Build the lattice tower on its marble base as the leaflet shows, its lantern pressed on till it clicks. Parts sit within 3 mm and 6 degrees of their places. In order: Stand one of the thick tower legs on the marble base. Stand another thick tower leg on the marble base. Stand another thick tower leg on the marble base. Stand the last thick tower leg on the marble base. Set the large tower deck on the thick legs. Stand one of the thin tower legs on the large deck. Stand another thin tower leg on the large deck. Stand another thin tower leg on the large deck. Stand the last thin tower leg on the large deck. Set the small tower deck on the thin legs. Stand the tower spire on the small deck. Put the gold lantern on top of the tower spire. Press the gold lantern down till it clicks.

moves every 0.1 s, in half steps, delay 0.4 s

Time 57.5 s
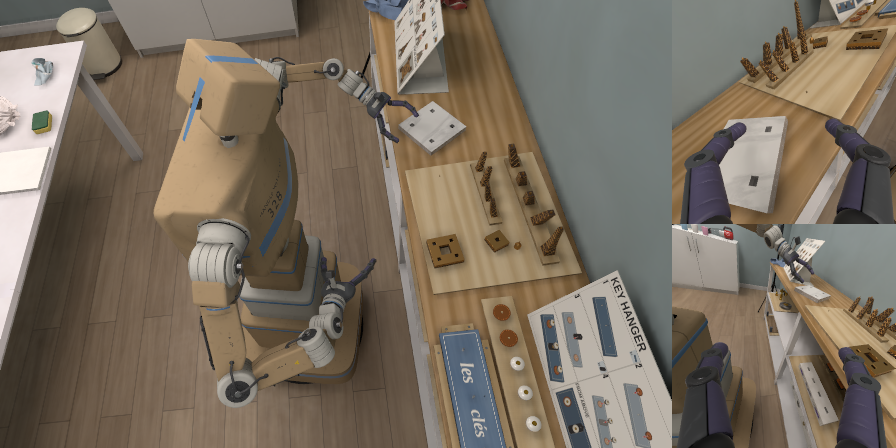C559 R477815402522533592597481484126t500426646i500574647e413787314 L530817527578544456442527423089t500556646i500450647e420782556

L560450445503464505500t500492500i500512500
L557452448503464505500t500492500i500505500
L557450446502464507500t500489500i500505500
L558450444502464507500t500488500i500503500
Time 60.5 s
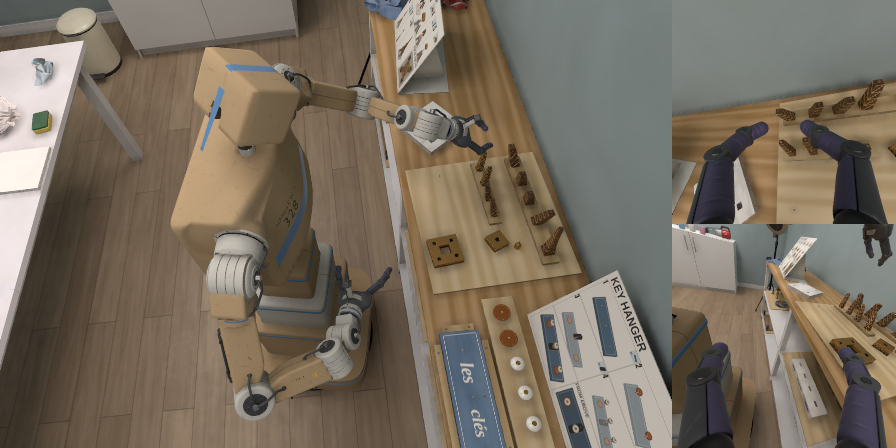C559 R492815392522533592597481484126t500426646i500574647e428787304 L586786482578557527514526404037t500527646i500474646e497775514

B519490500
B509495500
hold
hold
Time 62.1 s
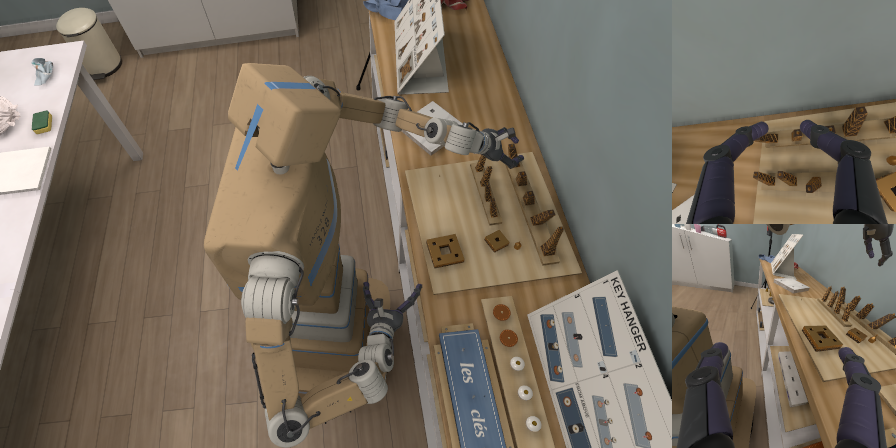C559 R508815382522533592597481484126t500426646i500574647e443787294 L601787472578557527514526404037t500527646i500474646e512775504

L512596507
L519588508
L528576513e505506475
L531560515e510502472
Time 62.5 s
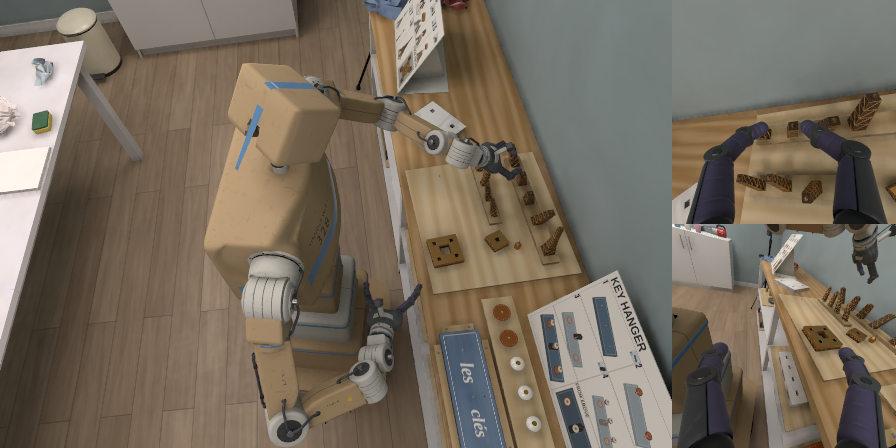C559 R508815382522533592597481484126t500426646i500574647e443787294 L604806473578557528514526405037t500527646i500474646e511776506

L533546516
L526532513
L518520509
L509508505
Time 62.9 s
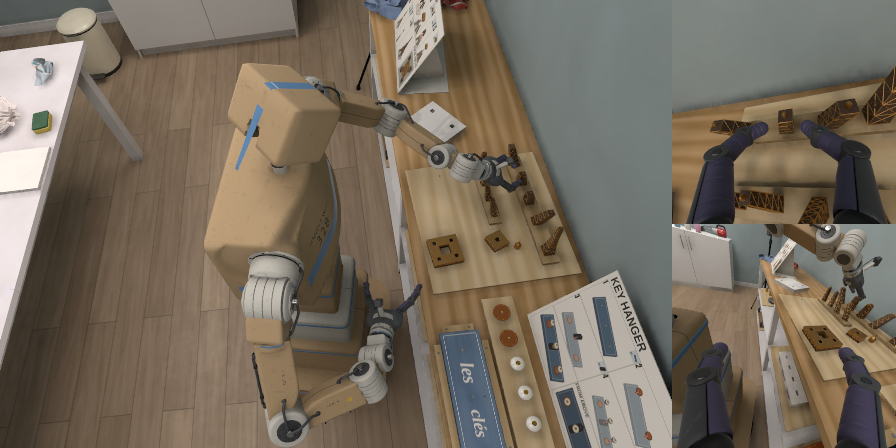C559 R508815382522533592597481484126t500426646i500574647e443787294 L610823476578557528515527405037t500527646i500474646e511777501

hold
hold
hold
L497498500t500496500i500505500
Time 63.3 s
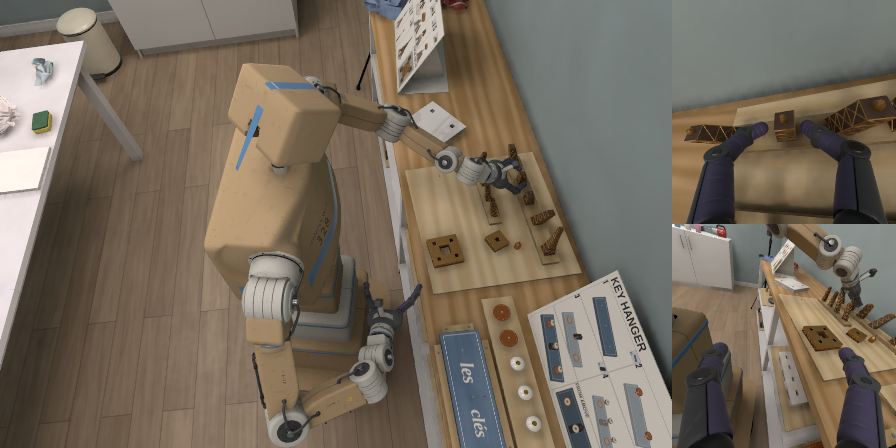C559 R508815382522533592597481484126t500426646i500574647e443787294 L614829478578557527514526405037t500527646i500474646e513777497

L498498499
Lt500496500
Lt500496500i500505500
Lt500496500i500505500
Lt500496500
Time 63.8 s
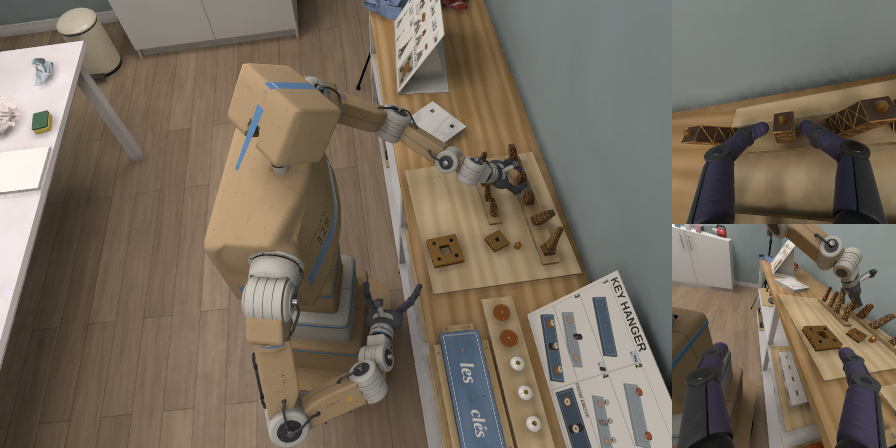C559 R508815382522533592597481484126t500426646i500574647e443787294 L614829478578557527514526405031t500524646i500477646e513777496

Lt500496500i500505500
Lt500498500i500499500
Lt500491497i500514495
L497494500t500482492i500528486
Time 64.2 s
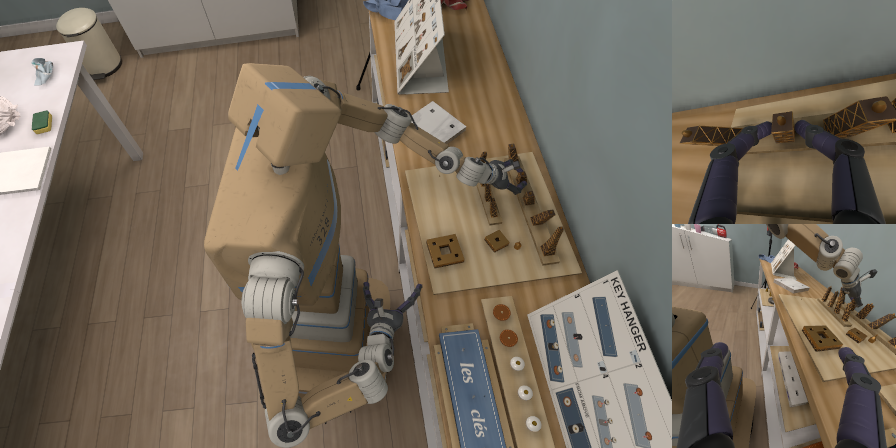C559 R508815382522533592597481484126t500426646i500574647e443787294 L615829477578557527514526405022t500520646i500481647e513777496

L497484500t500475487i500538478
L499470502i500536479
L499454502t500475487i500536479
L497440500t500476488
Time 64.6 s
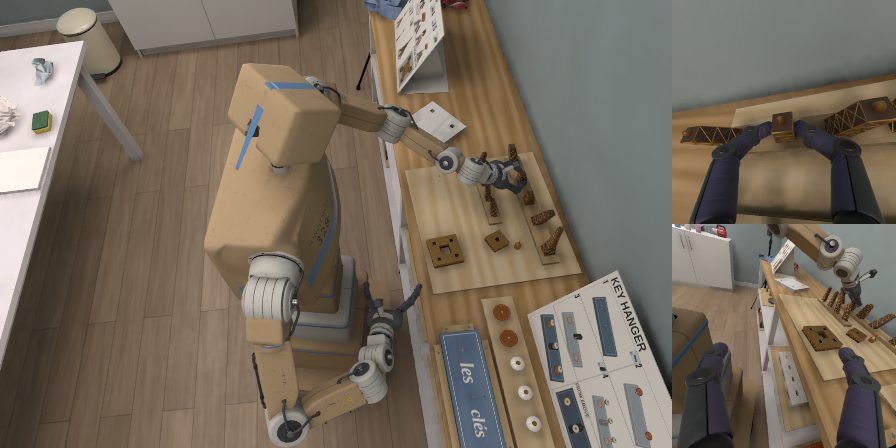C559 R508815382522533592597481484126t500426646i500574647e443787294 L615828477578557527514526405018t500518646i500483646e513777496

L497420503
L492412504500502500500e505482525
L472422516500510500500
L445438530500520500500
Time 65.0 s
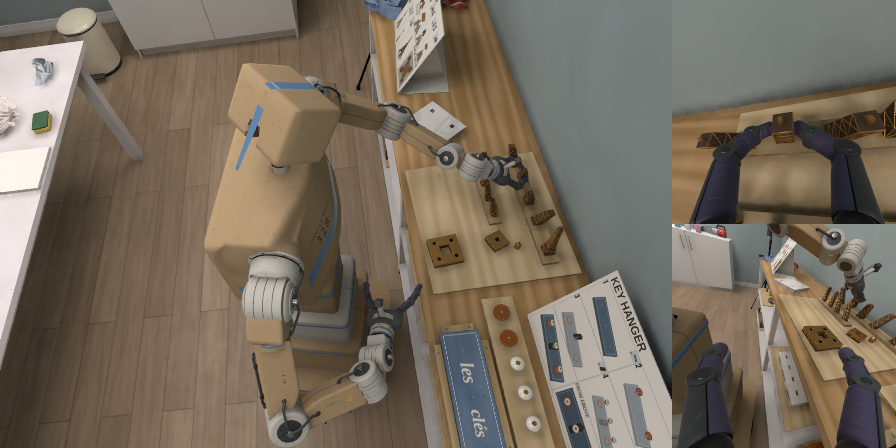C559 R508815382522533592597481484126t500426646i500574647e443787294 L615820477578557527514526404017t500517645i500484646e513776499

L422464545500530500500
L410482554500534500500e408534582
L405492557500536500500e403520581
L406494555500538500500e406498584
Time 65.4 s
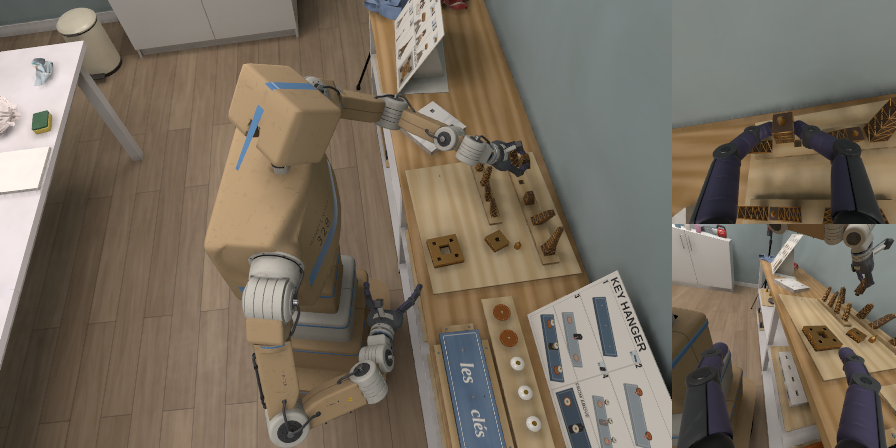C559 R508815382521533592597481484126t500426646i500574647e443787294 L609805480580557521507526404017t500517645i500484646e508776510

L408498554500536500500e409472591
L405498554499536502500e405444595
L405498554500538503500
L407496548500538503500e403426568
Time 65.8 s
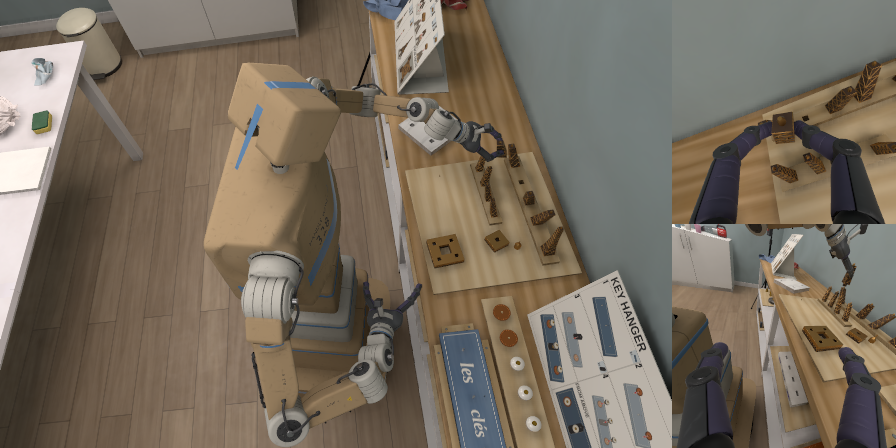C559 R507815382521533592597481484126t500426646i500574647e443787294 L590802491583556500482526405017t500517645i500484646e488780528

L419494540499534502500e410452541
L432494533500526500500
L460496521500516500500
hold
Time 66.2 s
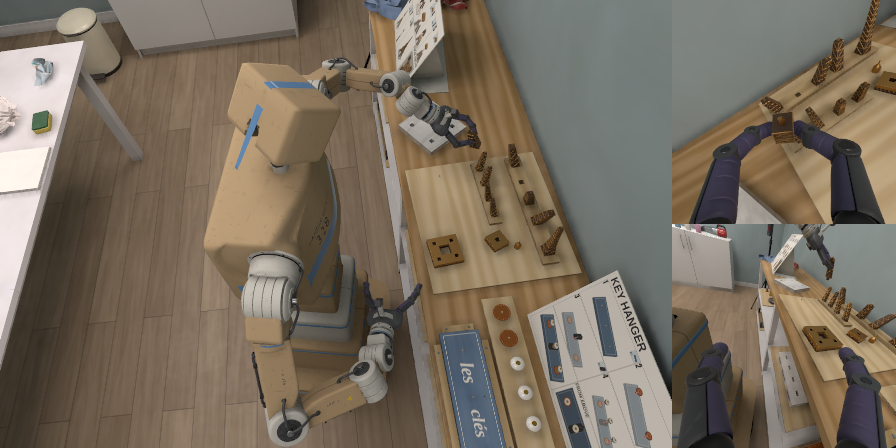C559 R508815382521533592597481484126t500426646i500574647e443787294 L570801501580556479458527413017t500517645i500484646e467767546

hold
hold
hold
B498504498
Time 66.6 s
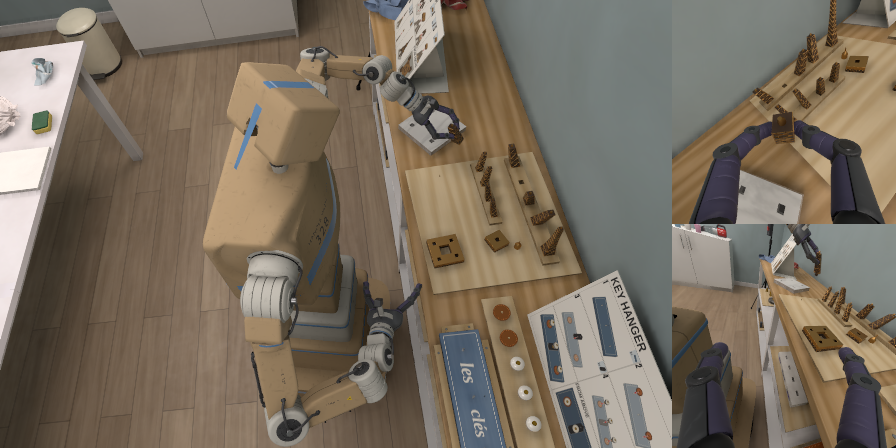C559 R508815382522533592597481484126t500426646i500574647e443787294 L562801505576556468447526419017t500517645i500484646e457763548

B495510494
B491518489
B487525485
B484532482
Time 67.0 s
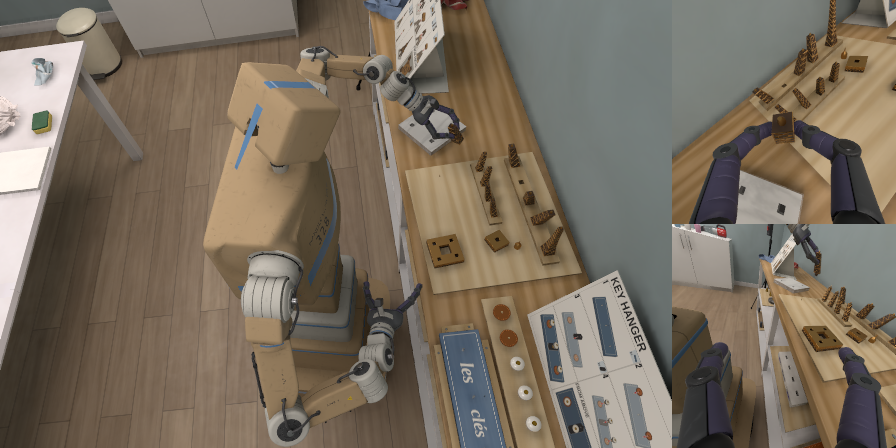C559 R507815382522533592597481484126t500426646i500574647e443787294 L562801505576557468447526419017t500517645i500484646e457763549

B481538478
B478543475
B476547473
B475550471
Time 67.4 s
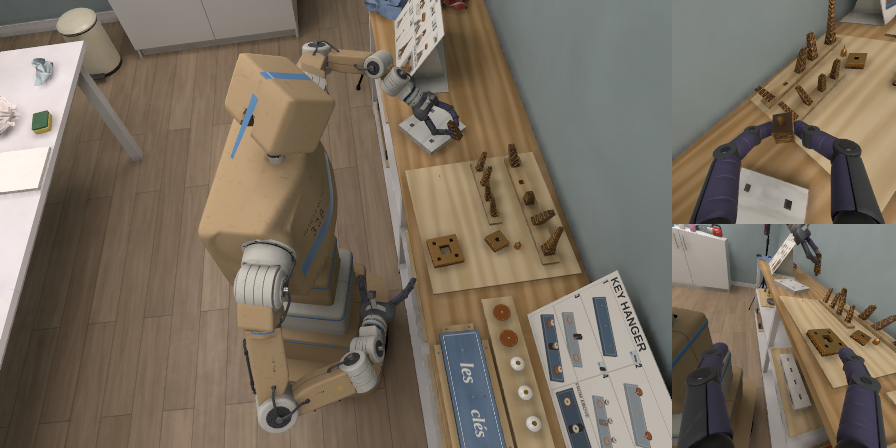C559 R502815390525533591596481480126t500426646i500574647e434787305 L561801511575557465444526422017t500517645i500484646e458763559

B474553469
B474553470
B474552471
B475551471
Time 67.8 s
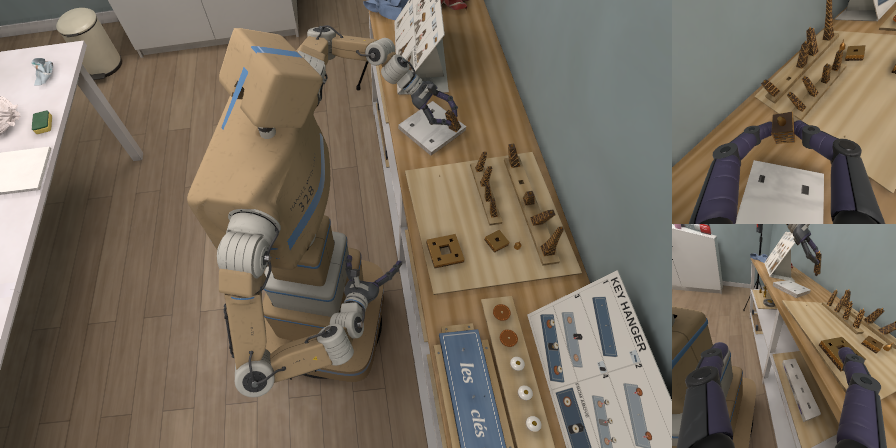C559 R493815406533533589594481472126t500426646i500574647e418787326 L562801522572557460438526426017t500517645i500484646e463763578

B477547473
B478543475
B481538478
B483533481
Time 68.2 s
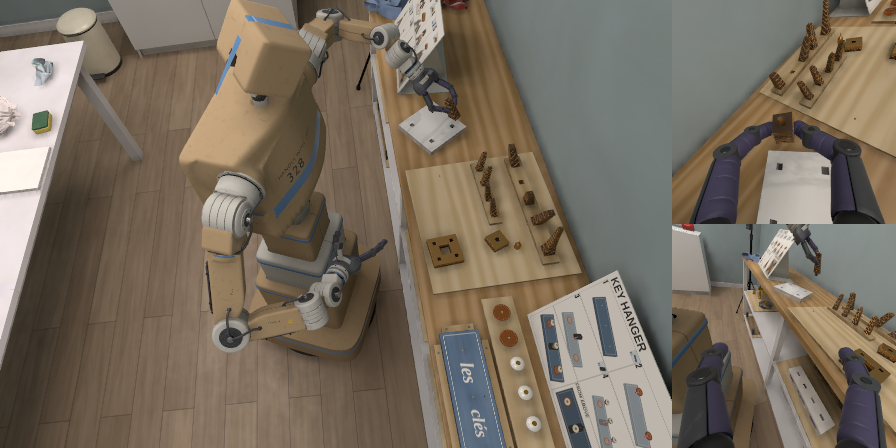C559 R484815426540533585591481464126t500426646i500574647e403787352 L563801535568556453432526432017t500517645i500484646e469763598

B486526485
L496496498 B490519489
B495511494
hold
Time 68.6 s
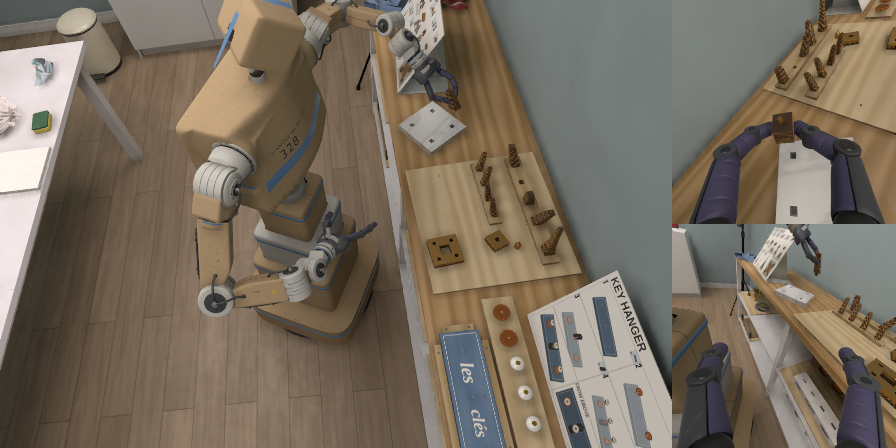C559 R479815440546533583589481458126t500426646i500574647e393787372 L565801544565556449427526437017t500517645i500484646e475763614

hold
hold
hold
hold
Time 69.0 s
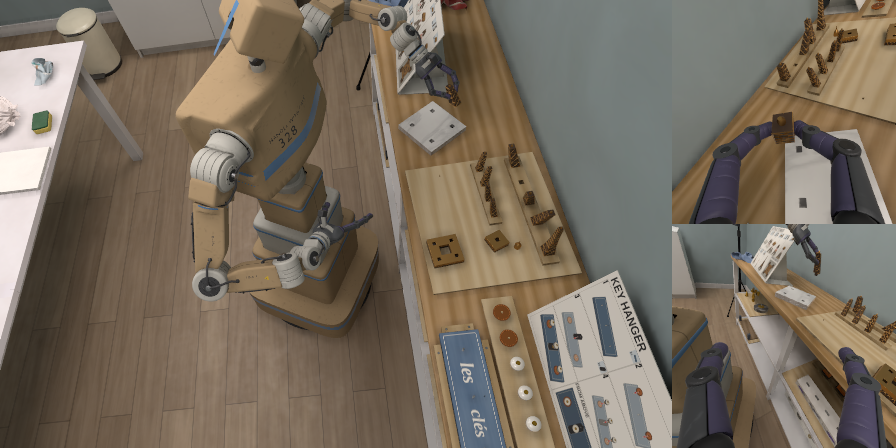C559 R477815445548533582588481456126t500426646i500574647e390787379 L565801547564556448426526438017t500517645i500484646e478763619

hold
hold
L496518499
L496542499500498500500
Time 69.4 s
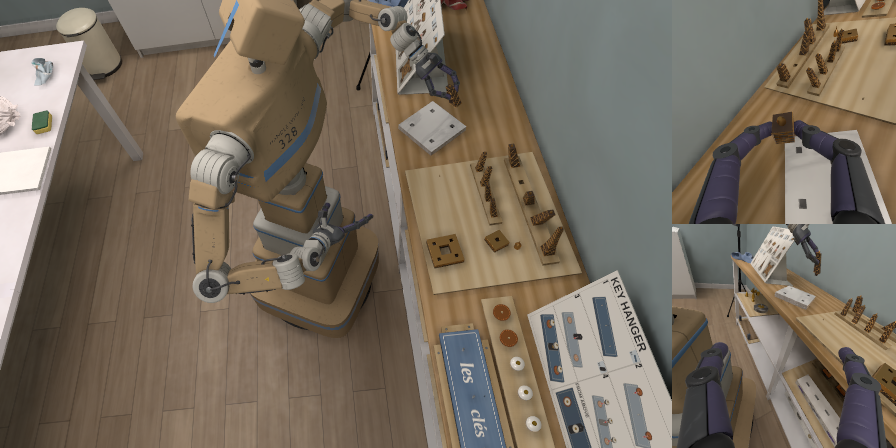C559 R477815445547533582588481457126t500426646i500574647e390787379 L565801547564556448426526438017t500517645i500484646e477763619

L498560499
L498566499
L498564499
L498556499
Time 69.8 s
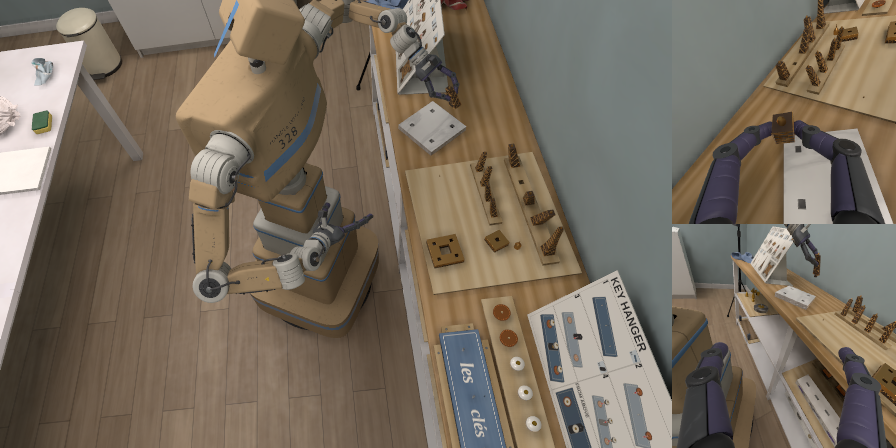C559 R477815445547533582588481457126t500426646i500574647e390787379 L565806547564557448426526438017t500517645i500484646e476766617

L496548500
L496534500
L497516501
L496504499
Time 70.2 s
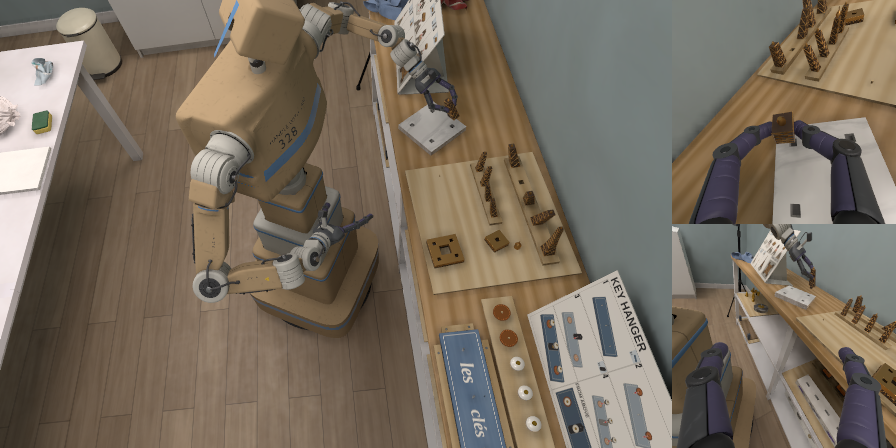C559 R477815445547533582588481457126t500426646i500574647e390787379 L565820547564557448426526438017t500517645i500484646e473774613

hold
hold
hold
hold
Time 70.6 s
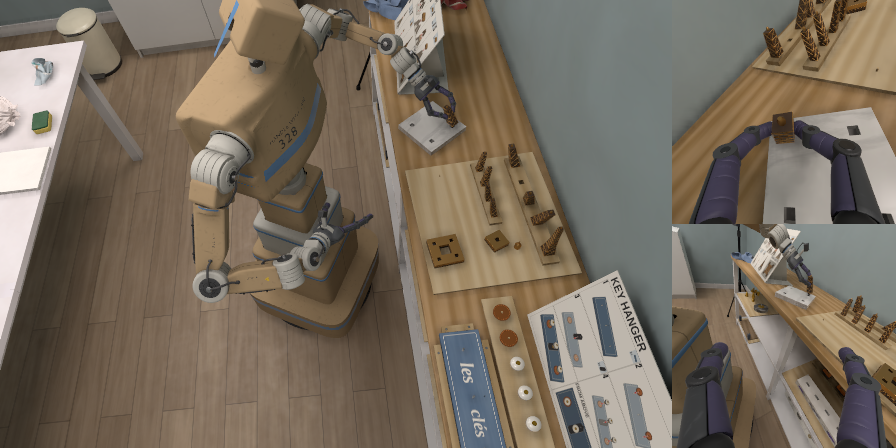C559 R477815445547533582588481457126t500426646i500574647e390787379 L565825547564557448426526438017t500517645i500484646e472777611

hold
L498494499
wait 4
L500500500
L500502500
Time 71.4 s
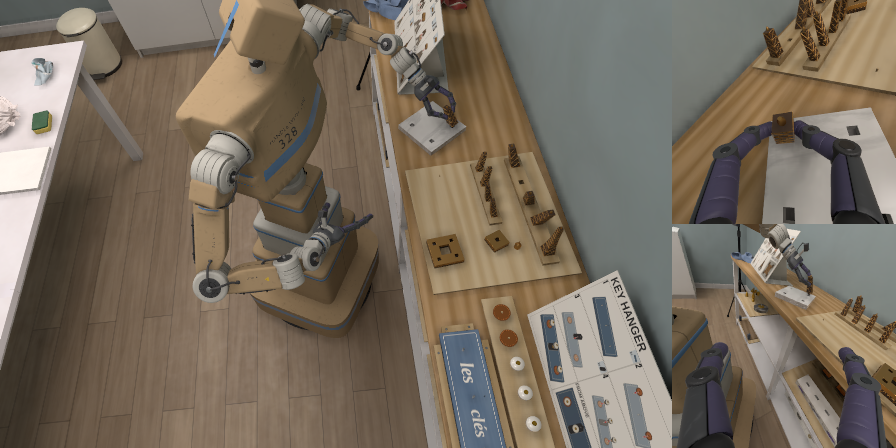C559 R477815445547533582588481457126t500426646i500574647e390787379 L565825547564557448426526437017t500517645i500484646e472777611

L498504499
L496506499
L498508499
L498508499
L497508501
L497506501
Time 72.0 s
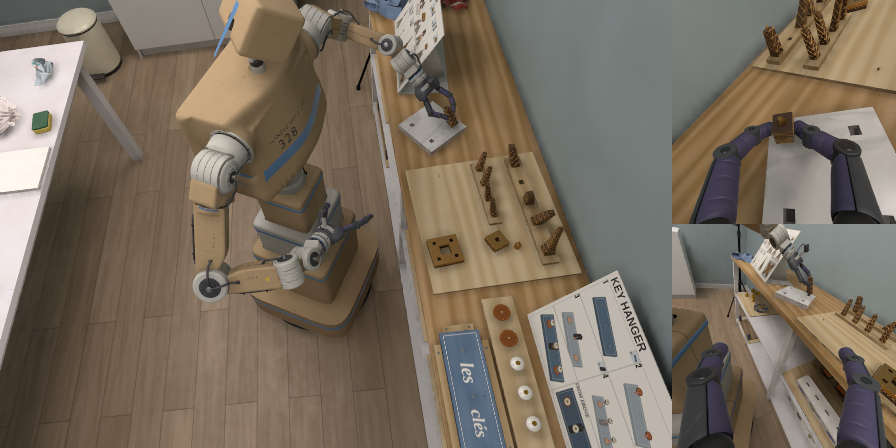C559 R477815445547533582588481457126t500426646i500574647e390787379 L565826547564557448426526437017t500517645i500484646e472777611

L498506499
L498504499
hold
hold
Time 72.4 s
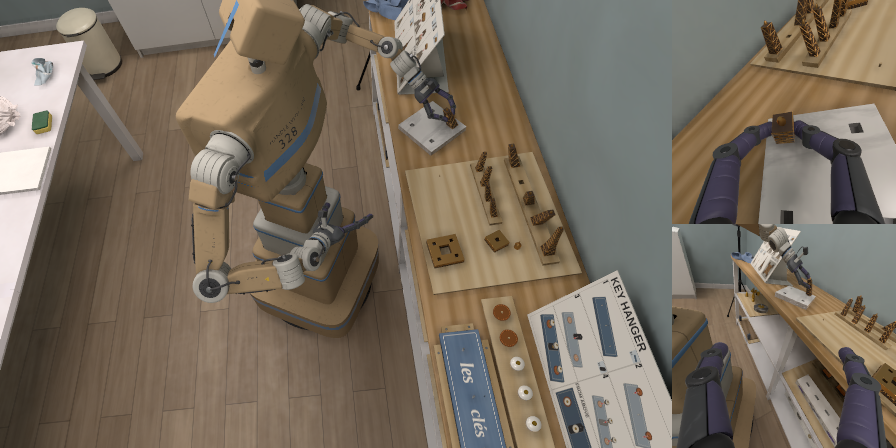C559 R477815445547533582588481457126t500426646i500574647e390787379 L565828547564557448426526437017t500517645i500484646e472779610

L497498501t500487495i500520492
L497496501t500501500i500501500
Lt500502500i500498500
L498496499t500504500i500496500
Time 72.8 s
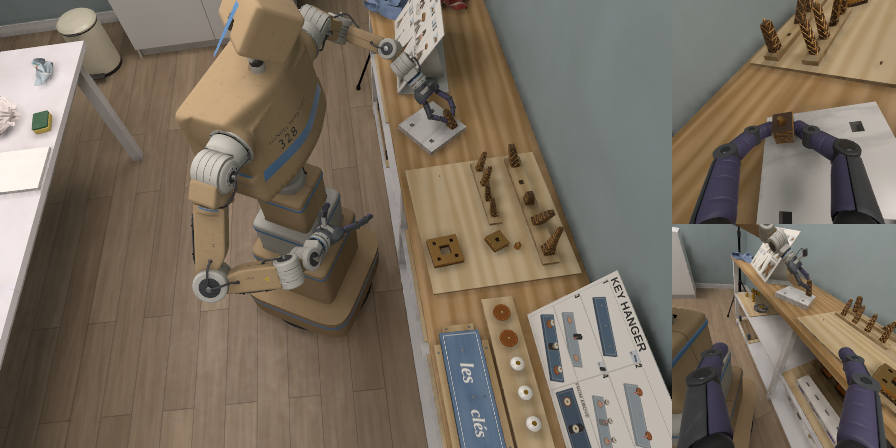C559 R477815445547533582588481457126t500426646i500574647e390787379 L565829547564556448426526437017t500517645i500484646e472779610

Lt500507500i500492500
L496492500t500508500i500491500
L484478508t500505500i500494500
L468460520
L454440529
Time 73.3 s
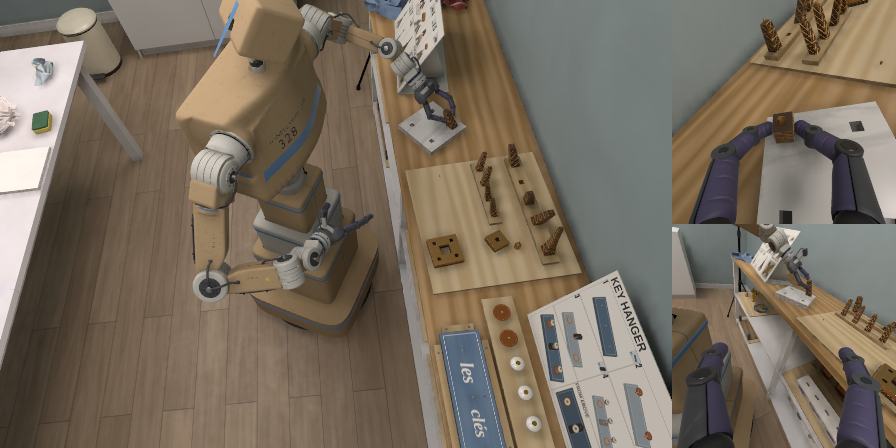C559 R477815445547533582588481457126t500426646i500574647e390787379 L565829547564557448426526437024t500521645i500481646e472779610

L451426530500498500500e463442543
L476428512500490500500e482460527
L509442489500480500500t500500501e513490505
L533466472500472500500e538516485
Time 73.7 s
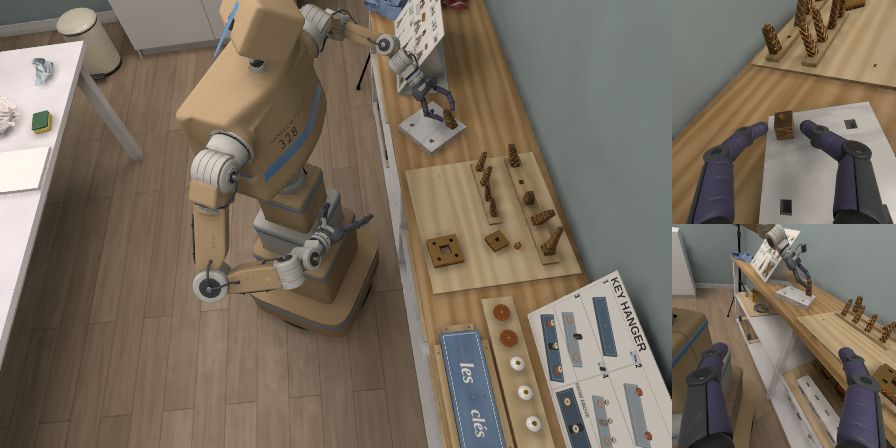C559 R477815445547533582588481457126t500426646i500574647e390787379 L561823550564557448427526437037t500527645i500474646e467773615

L545484464499466497500e552534467
L545494462499462497500e550554451
L546494460500460500500e553568433
L547494459500462500500e551572417
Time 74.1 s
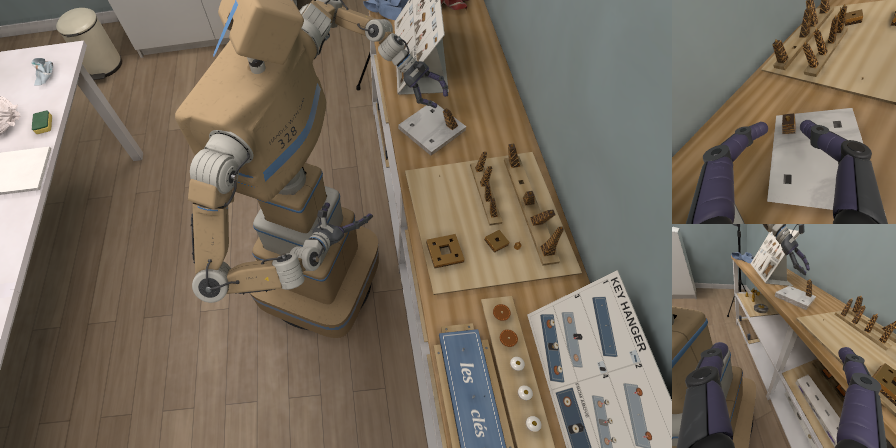C559 R477815445547533582588481456126t500426646i500574647e390787379 L559810551569557455433526430037t500527646i500473646e469769617

L550494457501462498500e547566411
L550494456500462500500e559542418
L548496457499462502500
L547498459500462500500
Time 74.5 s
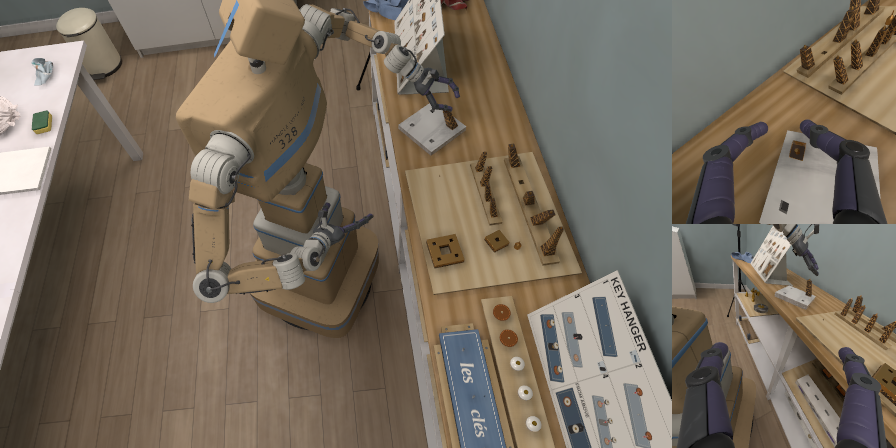C559 R477815445547533582588481457126t500426646i500574647e390787379 L569810544579557475454526415037t500527646i500473646e479782605

L547500465501462498500
L549496470501462498500
L547494465500464500500
L542494465502468501500
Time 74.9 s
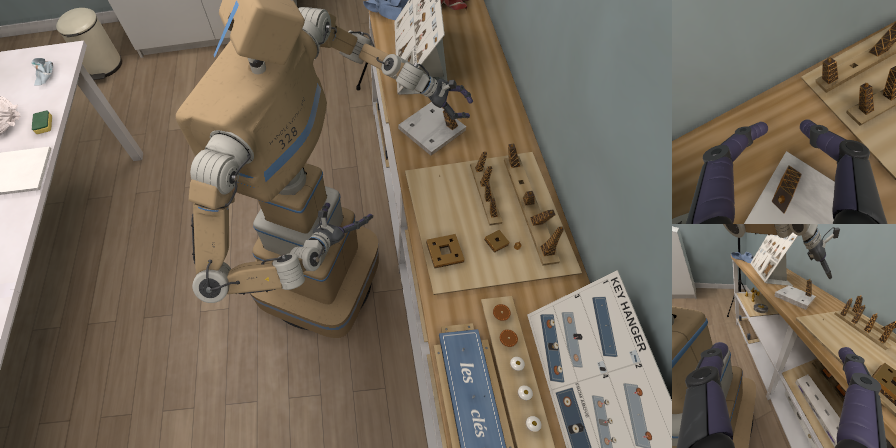C559 R477815445547533582588481456126t500426646i500574647e390787379 L580809534582557497479525406037t500527646i500473646e497784589

L534494470502474501500
L518494482500486500500
hold
hold
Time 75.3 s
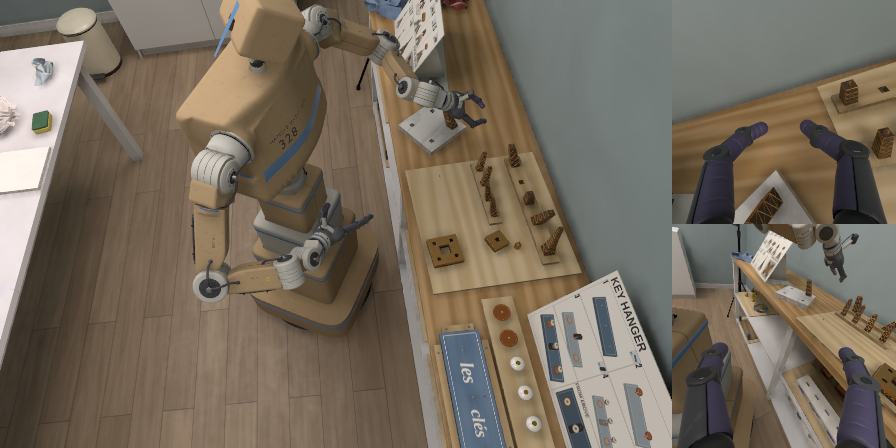C559 R477815445547533582588481456126t500426646i500574647e390787379 L591809528580557519505526404037t500527646i500473646e514776573

L497498503500500500500
L497498501
hold
hold
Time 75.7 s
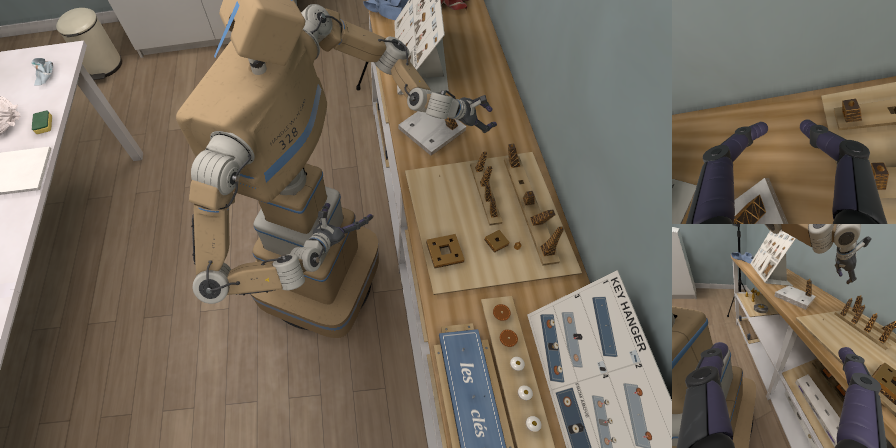C559 R477815444547533582588481456126t500426646i500574647e390787379 L595809525578557527514526405037t500527646i500473646e516775567

B503495500
B508486500
B514475500
B520465499
